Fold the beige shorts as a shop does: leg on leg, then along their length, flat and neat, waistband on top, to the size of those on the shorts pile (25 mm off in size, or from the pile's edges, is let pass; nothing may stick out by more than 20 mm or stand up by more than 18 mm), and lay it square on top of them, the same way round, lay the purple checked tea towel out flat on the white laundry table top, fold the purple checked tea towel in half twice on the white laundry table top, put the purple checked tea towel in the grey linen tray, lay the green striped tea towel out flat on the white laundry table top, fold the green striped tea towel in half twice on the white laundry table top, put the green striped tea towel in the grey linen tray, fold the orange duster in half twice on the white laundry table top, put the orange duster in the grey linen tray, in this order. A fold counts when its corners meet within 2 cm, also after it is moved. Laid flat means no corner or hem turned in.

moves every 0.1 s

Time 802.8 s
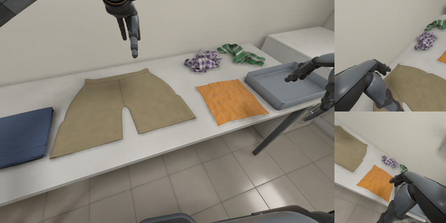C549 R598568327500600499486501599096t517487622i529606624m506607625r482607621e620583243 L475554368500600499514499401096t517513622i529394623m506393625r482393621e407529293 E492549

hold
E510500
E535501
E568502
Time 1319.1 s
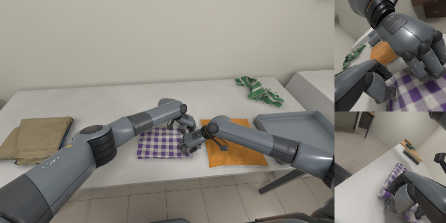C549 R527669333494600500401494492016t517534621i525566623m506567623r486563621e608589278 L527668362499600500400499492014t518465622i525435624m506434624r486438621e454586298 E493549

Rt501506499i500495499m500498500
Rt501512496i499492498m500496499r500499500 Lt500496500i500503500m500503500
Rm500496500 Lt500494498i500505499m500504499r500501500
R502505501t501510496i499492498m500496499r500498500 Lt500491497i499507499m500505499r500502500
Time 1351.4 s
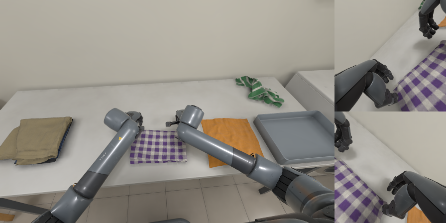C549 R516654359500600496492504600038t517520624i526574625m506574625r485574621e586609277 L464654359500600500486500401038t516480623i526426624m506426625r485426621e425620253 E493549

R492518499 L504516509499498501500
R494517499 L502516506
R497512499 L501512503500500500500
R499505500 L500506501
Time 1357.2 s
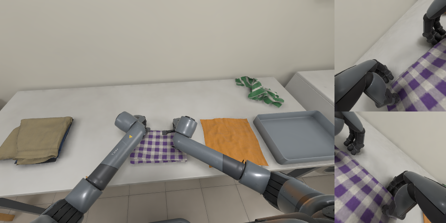C549 R513669359500600496494504600038t517519623i526573625m506574625r485574621e581613276 L466668365500600497487497401039t518482624i526427625m506426625r485426621e430619259 E493549

Rm500501500 Lt499500500
Rt500502500i500499500m500499500r500496500 Lt499498500i500501500m500501500r500501500
R501505499t500506499i500497499m500498499r501494500 Li500501500
Rt501509499i500495499m500497499 Lt499498499
Lt499497499
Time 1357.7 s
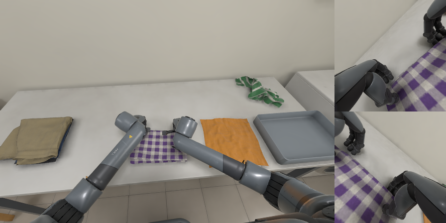C549 R513669359500600496494504600034t517522623i526571624m506573624r485569621e582613275 L467668365500600496487496401038t517481624i526427625m506427625r485426621e430619259 E493549

R500505500t501510499i500494499m500497500r500498500 Lt500496499i500501500r500505500
Rt501509498i500495499m500497500r500498500 Lt501493499i500503499m500502499r501506500
R501505501t501507499m500497500r500497500 Lt501489498i500506499m500503499
R501505501t500503500i500499500 Lt501487498i499507499m500503499r500502500
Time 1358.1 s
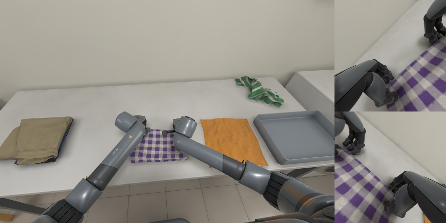C549 R513669359500600495494505600022t517529622i525565623m506570624r486567621e581613276 L467668365500600496487496401030t517475623i526429624m506428624r486432621e430619259 E493549

Rt500499501i500501501r500498500 Lt501491499m500502500r500501500
Rt500498501r500498500 L500505500t500500501i500501500r500501500
Lt500501500i500501500m500502500r500503500
Rt500496501i500502501m500500501r500502500 Lt500502501
R501506500i500503501r500504500 L499506500t500499500i500501500m500502500
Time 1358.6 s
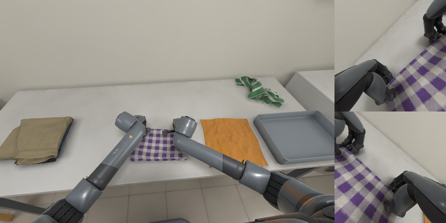C549 R513669359500600495494505600022t517529622i525566624m506569624r486565621e581613276 L467668365500600496487496401020t517469622i525433624m506431624r486434621e430619259 E493549

Rt500495502 Lr500501500
Rt500497501i500501500r500499500 L499505499t501494499i500504500m500503500r500501500
R501506500t500502500i500498500m500499500r500495500 Lt501494499
Rt500506499i500495499m500497499r501494500 Lr500502500
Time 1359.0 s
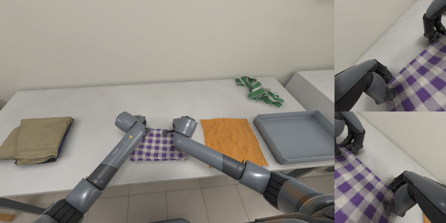C549 R513669359500600495494505600022t517529623i525566624m506569625r486566621e581613276 L467668365500600496487496401016t517467622i525435624m506433624r486436621e430619259 E493549

Rt500505499m500498499 L499506500i500503500m500502500r500502500
R501505500t501509498i500495499m500497499 Lm500502500r500503500
hold
R501505501t501511497i500495498m500496499 Lt501494499i500504499m500503500
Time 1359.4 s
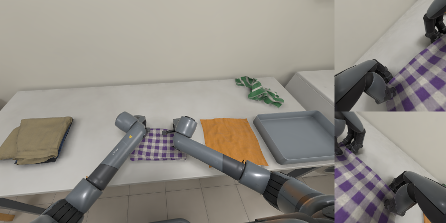C549 R513669359500600495494505600013t517534622i525561624m506566624r486562621e581613276 L466668365500600496487496401013t517466622i525437624m506435624r486438621e430619260 E493549

Ri500495499r500499499 Lr500501500
Rt501512496i499493498m500496499r500498499 L499505499t501488496i500506498m500504499
R501505501t501510497m500496499 Li500505499m500504499r500502500
Rr500498500 L500505500t501492498
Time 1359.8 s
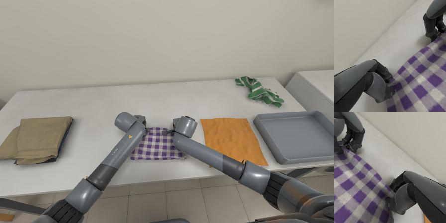C549 R513669359500600495494504600005t518539620i525558623m506564623r486561621e581613275 L466668365500600496487496401006t518461621i525441623m506437623r486439621e430619259 E493549

R501506499t501507499 Lt500496499i500503500m500502500
Rt501508498i500494499m500496500r500498500 Lt501493498i500504499m500503499r500501500
R501505500 L499506500i500505499m500504499r500501500
R501506500t501511496i499491498m500495499r500498500 Lt501489496i499507498m500505499
Rm500495498r500497500 Lr500501500
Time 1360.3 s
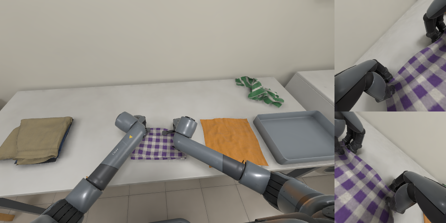C549 R513669359500600496494504600003t518540621i524557624m506562624r486558621e581613276 L467668365500600497487497401003t518460621i525441623m506438624r486442621e430619259 E493549

Rt501513495i499491497m500494498 Lt502483494i499510497m500507498r500501500
L499506499
R501506499t502518493i499488495m500494498r500498500 Lt502482492i499511496m500507497r500501500
Rt502518492m500494498 L499506499t502481492i499513495m500508497r500502500
Rt502520492i499487495m500493498
Ri499486495r500498500
Rt502520491 Lt502481491m500509497r500501500
R501506500t503520491i499485494m500492497 L499505499i499514495
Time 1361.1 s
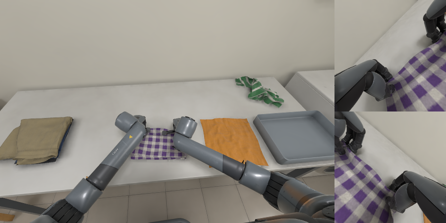C549 R513669359500600496494504600001t517541621i524557624m506560624r487555621e581613275 L467668365500600497487497401001t518458621i525441624m506439624r487444621e430619259 E493549

Rt503521491r500498499
L499506500
Ri499485494 Lr500501500
Rm500492497
hold
Ri499484494 Lt502481491
Rr500498500
R501503500 L499504499
R500499499500500500500t503522490 L499499499
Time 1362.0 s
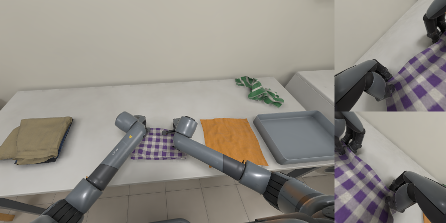C549 R513669359500600496494504600001t518541622i524557625m506559624r487554621e581613275 L467668365500600496487496401001t518458621i525441624m506439625r487445621e430619259 E493549

R500492499502500500500m500492497 L499493498501499500500m500509496
R500485499503500499500m500492497 L499485497503499500500i499515494
R500481497504500499500i499483493 L499481495503499500500
R500480495503499500500t503522490m500492497r500499500 L499481494502499500500
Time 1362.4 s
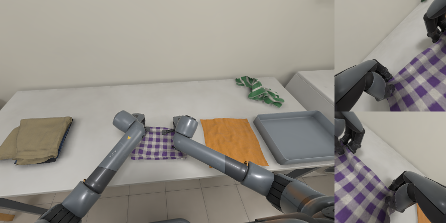C549 R513662358500600500493500600001t518541622i524557625m506559624r487553621e583613274 L466661363500600500488500401001t518457621i525441624m506440624r487445621e429620256 E493549

R501481494503498500500 L499482492502498500500
R500482494503498500500 L499482490503498500500t503481491
R501483492502498500500t503523490m500492496 L500482488503498500500
R501483491502498501500r500499500 L500483487502498500500
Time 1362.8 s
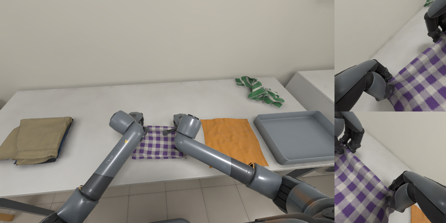C549 R513654355500600504490496599000t518541622i524558625m506558625r487552621e586612272 L466653358500600504491504400001t518457621i525441624m506440624r487445621e428621251 E493549

R500483491503498501500 L500484487502498500500
R501484492502498500500m500491496e509496498 L500483488502498500500
R501484493502498500500e509495499 L501484488502498500500
R500483493502498500500i499482493 L501484488502498500500
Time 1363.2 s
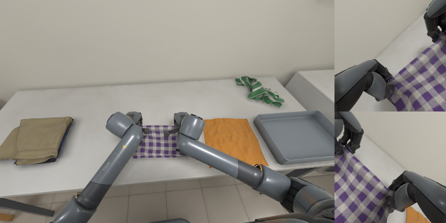C549 R514648352499600508488492599000t518541622i524558625m506559625r487552621e590611270 L466647354500600507494507400001t518457621i525441624m506440624r487445621e428622247 E493549

R501484492502497500500 L500484487502498500500
R501484491502497500500 L500483487502498500500
R501484492502498500500t503523489r500499500 L501484488502498500500
R501484492502498500500 L501484488502497500500
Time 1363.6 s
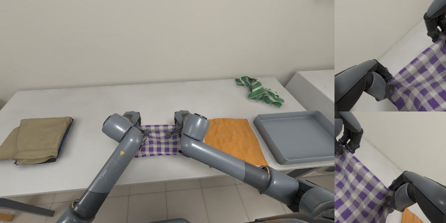C549 R514639348499599512484488598000t518541622i524558625m506558625r487552621e593609269 L466638348500599511498511401001t517457621i525441624m506440624r487445621e428623242 E493549

R501483492502498501500 L501484488502497500500
R501482493501498501500 L501483489
R501482493500498500500 L501482490500499500500
R500483493 L500482491500498500500
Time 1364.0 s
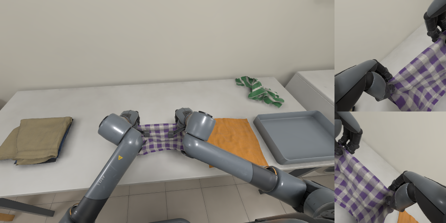C549 R514632345497599513481487597000t518541622i524558625m506558625r487551621e595608268 L467631343500599513501513401001t517457621i525441624m506440624r487445621e428623240 E493549

R500483494500498500500 L500483492500498500500
R501484495 L501485492
R501488496 L501488494500499500500
R500491497500499500500 L500491496
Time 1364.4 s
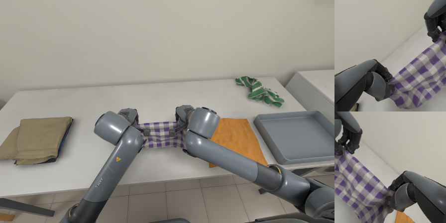C549 R514625343497599513479487597000t518541622i524558625m506558625r487551621e596607268 L467625340500599513503513401001t517457621i525441624m506440624r487445621e430624240 E493549

R500495498e503497503 L500495498
R500498499 L500498499
hold
hold
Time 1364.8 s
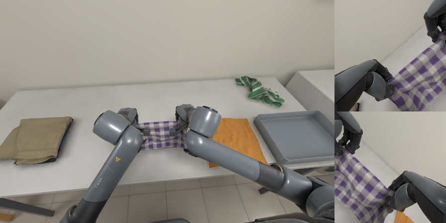C549 R514624342497599513479487597000t518541622i524558625m506558625r487551621e597606269 L467623339500599513503513401001t517457621i525441624m506440624r487445621e430624241 E493549

hold
hold
hold
hold
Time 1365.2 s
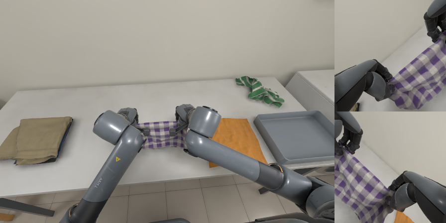C549 R514624342497599513479487597000t518541622i524558625m506558625r487551621e597606269 L467623339500599513503513401001t517457621i525441624m506440624r487445621e430624241 E493549

hold
hold
hold
hold
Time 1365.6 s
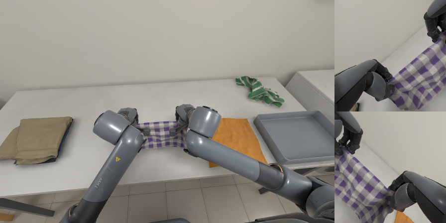C549 R514624342497599513479487597000t518541622i524558625m506558625r487551621e597606269 L467623339500599513503513401001t517457621i525441624m506440624r487445621e430624241 E493549

hold
hold
hold
hold
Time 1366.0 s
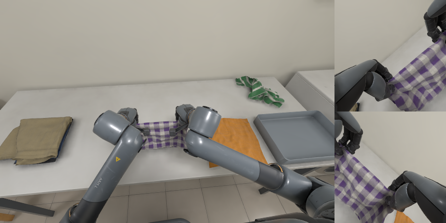C549 R514624342497599513479487597000t518541622i524558625m506558625r487551621e597606269 L467623339500599513503513401001t517457621i525441624m506440624r487445621e430624241 E493549

hold
hold
hold
hold
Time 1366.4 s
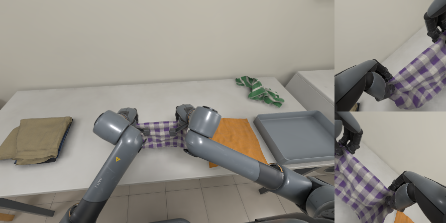C549 R514624342497599513479487597000t518541622i524558625m506558625r487551621e597606269 L467624339500599513503513401001t517457621i525441624m506440624r487445621e430624241 E493549

hold
hold
R501500493 L500499494
R501500486 L501499487e495500490
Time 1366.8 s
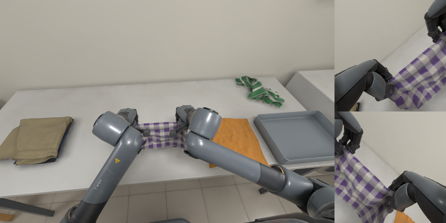C549 R515625340497599513479487597000t518541622i524558625m506558625r487551621e597606268 L467623337500599513503513401001t517457621i525441624m506440624r487445621e430624239 E493549

R502500481 L502500481
R502500479 L503500479501500500500
R501502482 L502502482
R501506488 L501505488
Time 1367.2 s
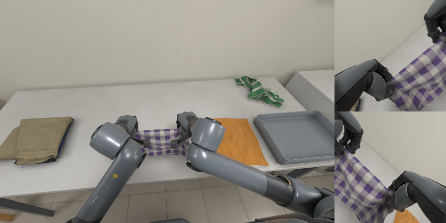C549 R515625333497599513479486597000t518541622i524558625m506558625r487551621e599607263 L468624330500599514503514401001t517457621i525441624m506440624r487445621e428624233 E493549

R501513494500500499500 L500512494
R500518500499500499500 L500518499498500500500
R499516509497500499500 L499517509496500500500
R498513517495500499500 L498513517495500500500
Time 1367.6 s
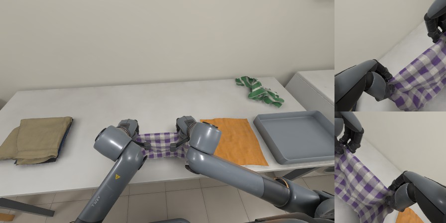C549 R515632334498599510479490597000t518541622i524558625m506558625r487551621e599608262 L468631331500600510503510401001t517457621i525441624m506440624r487445621e428624231 E493549

R498512521494500499500 L498512520495500500500
R499512520494500499500 L498512520494500500500
R499511518495500499500e494498516 L499512518494500500500
R499511517495500499500 L499512517495500500500
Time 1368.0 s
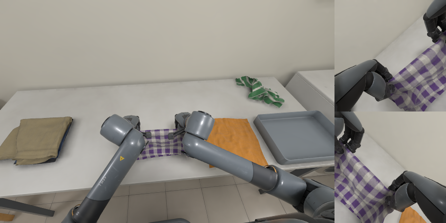C549 R515637342500600501478499598000t518541622i524558625m506558625r487551621e595608268 L467636339499600501503501400001t517457621i525441624m506440624r487445621e430624240 E493549

R499512517494500499500 L498513516494500500500
R498513517494500499500 L497513517494499499500
R498514517495500499500 L498513517495499499500
R499514517495500499500i498482492 L498514516495500500500
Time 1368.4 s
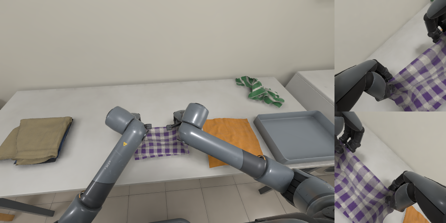C549 R514644349502600492478508597000t518541622i524558625m506558625r487551621e591608274 L466642346500600492504492400001t517458621i525441624m506440624r487445621e432623247 E493549

R499514516495500498500 L499514515495501500500e493493520
R499514516495500498500 L499514516495500500500e487491522
R498514515495500499500 L497514516495500500500e493492520
R499515516495500499500 L497515516495500500500
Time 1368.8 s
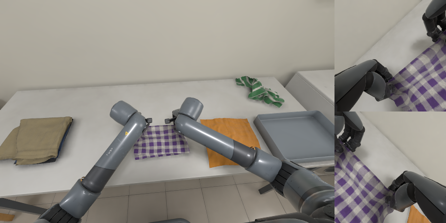C549 R513650356504599484479517596000t518541622i524557625m506558625r487551621e587607281 L466649353500599484503484401001t517458621i525441624m506440624r487445621e429619256 E493549

R499515516495500499500 L498514516495500500500
R499514516495500499500 L499513516494500500500
R499513517494500499500 L499513516494500499500
R499513517494500499500 L498514516494500499500e500489521
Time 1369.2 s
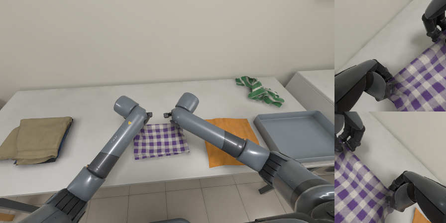C549 R513656363506597475479526594000t518541622i524557625m506558625r487551621e580606287 L465655360501597474503474403001t517458621i525441624m506440624r487445621e431616265 E493549

R498513517494500498500 L498513517494500500500e496485524
R498513517494500498500 L497512518494499500500e500485524
R499512518494500499500 L498513518494499500500e506486523
R500512518495500499500 L499513517494500500500e505484524
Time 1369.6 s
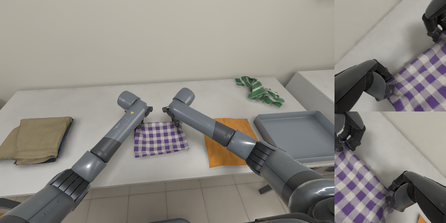C549 R512662371508594466479535591000t518541622i524557625m506558625r487551621e573603294 L465661367501594465503465407001t517458621i525441624m506440624r487445621e432610276 E493549

R499510516496500499500 L499510516495500500500e502482522
R498509513496500499500 L498508514496500500500e504484518
R499506510497501499500 L498506510e507489513
R500504507 L499504506499500500500
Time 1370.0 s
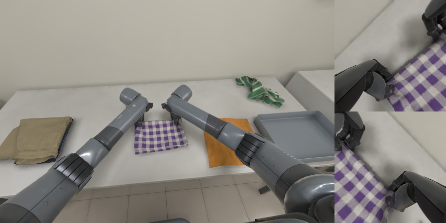C549 R512666376509591461480541589000t518541622i524557625m506558625r487551621e565600299 L464665373501591460503460409001t517458621i525441624m506440624r487445621e435603284 E493549

R500502503499500500500 L500502503
L500500501
L500500500500500500500
hold
hold
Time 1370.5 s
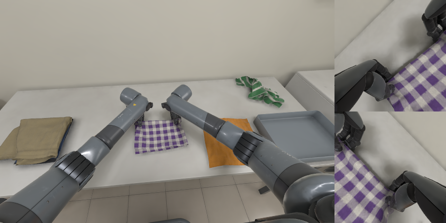C549 R512666376509591460480541589000t518541622i524557625m506558625r487551621e563599300 L464665373501591459503459409001t517458621i525441624m506440624r487445621e436602285 E493549

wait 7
L499499500
L499499500501500500500t502483493i499513495m500507497e494500499
L500500500503500500500t502487495i499511496m500506498e492502497
L500500499504501500500t501489496i499510497
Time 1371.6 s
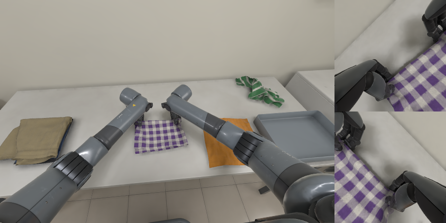C549 R511666376509591460480541589000t518541622i524557625m506558625r487551621e564599300 L464665373501592461503461408001t517458621i525441624m506440624r487445621e434602285 E493549

L500499499503501500500t501494498i499507498m500504499r500499500
L500499499503500500500t500503501i500502499m500500499r500495500
L500500499504500499500t500509502i500497500m500498500r499493500
L500500499504500499500t499510502
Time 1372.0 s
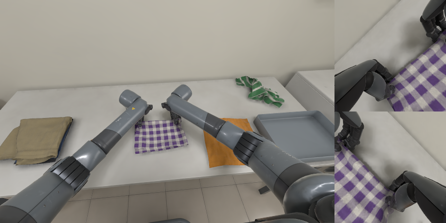C549 R512666376509591460480541589000t518541622i524557625m506558625r487551621e564599300 L464665373501594466502466406004t517461622i525441624m506440624r486442621e432604282 E493549

L499499500503500500500t499511502i501494501m500496501r499494500
L500499500503500500500t500505500i500497500r500497500
L501499500504500500500t500505500i500496500m500496500r500496500
L500499501504500500500t500501500i500499500m500498500r500498500
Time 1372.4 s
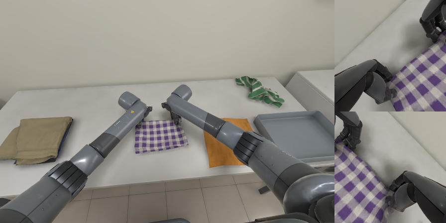C549 R512666376509591460480541589000t518541622i524557625m506558625r487551621e564599300 L464664373501596471502471404018t517470623i525436624m506436625r486436621e430606280 E493549

L500499501503500500500t500504500i500496500m500496499r500496500
L500499501503500500500m500497500
L500498501503500501500t500505500i500495500m500495500r500495500
L500497501504500501500t500502500i500498500m500498500r500498500
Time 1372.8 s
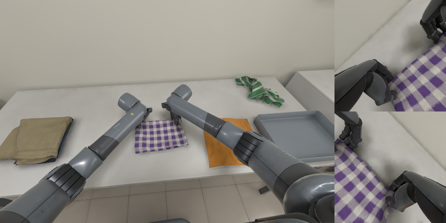C549 R512666376509591460480541589000t518541622i524557625m506558624r487551621e564599300 L464664374501597476503476403026t517474623i525432624m506432625r486432621e429607278 E493549

L500493501504500500500t500504500i500496500m500496500r500496500
L499489501504500500500t500502500i500498500m500498500r500498500
L498480501504500500500t500505500i500496500m500496500r500496500
L498474500504500500500t500503500i500498500m500498500r500498500
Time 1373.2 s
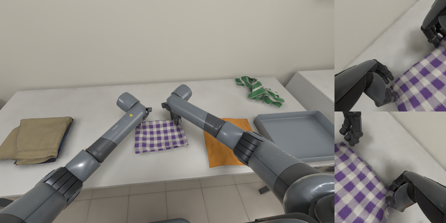C549 R512666376509591460480541589000t518541622i524557625m506558624r487551621e564599300 L464659375501598482503482402032t516478623i526429624m506429625r485428621e427608276 E493549

L499478499504500500500t500505500i500496500m500496500r500496500
L499487496504499500500t500502500i500498500m500498500r500498500
L500494489504499500500t500504500i500496500m500496500r500496500
L501496481505499501500t500502500i500498500m500498500
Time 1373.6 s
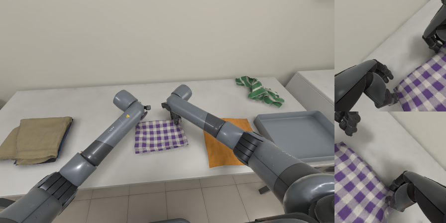C549 R512666376509591460480541589000t518541622i524557625m506558624r487551621e564599300 L463652373501599489504489401040t516481623i526425625m506425625r485425621e424610273 E493549

L501498474505498501500t500504500i500496500m500496500r500496500
R500499500501500500500 L502499470505498500500t500502500i500498500m500498500r500498500
L503499468505499500500t500503500i500497500m500497500r500497500
L503499469504499501500
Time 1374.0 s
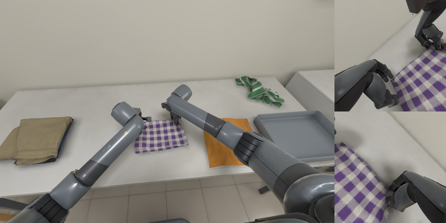C549 R512666376509591461480540589000t518541622i524557625m506558624r487551621e564599300 L464651361500600497506497400046t516485623i526422625m506422625r485421621e420616260 E493549

L502500472503499501500t500503500i500497500m500497500r500497500e491506475
L502502475503499500500m500498500
L502507478
L503512480
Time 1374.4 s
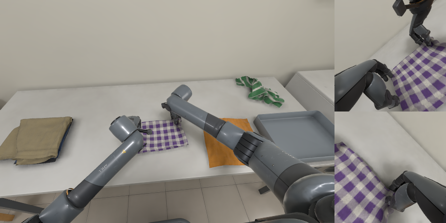C549 R512666376509591460480541589000t518541622i524557625m506558624r487551621e564599300 L465652349500600502508502400052t516487623i527419625m506419625r484419621e417618249 E493549

L503515484
L503516487
L502513491
L501510493
